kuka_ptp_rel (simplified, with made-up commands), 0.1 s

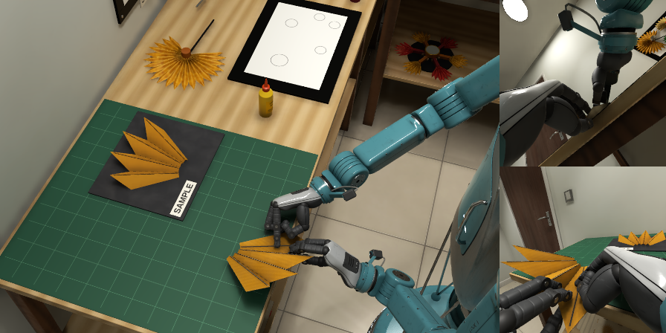R joints 31 13 -59 75 30 -8 55, 490 90 10, 3 82 -57, 97 11 21, 0, tips 21 44 80, 17 48 125, 6 43 74. L joints 11 13 -61 69 70 75 -51, 446 101 5, 94 7 -34, -34 -3 -94, 7, tips 15 -35 124, 24 -57 126, 6 -58 125. Torso joints 299. Base. Camera 316 756 1196, 20 -57 -80, -95 -32 -1

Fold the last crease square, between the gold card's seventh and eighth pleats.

L: GRIP(0.0)
L: SET_thumb({thumb_x 0.0, thumb_y -1.4, thumb_z 0.0})
L: SET_index({index_x 0.0, index_y 2.2, index_z 0.0})
L: SET_middle({middle_x 0.0, middle_y 1.7, middle_z 0.0})
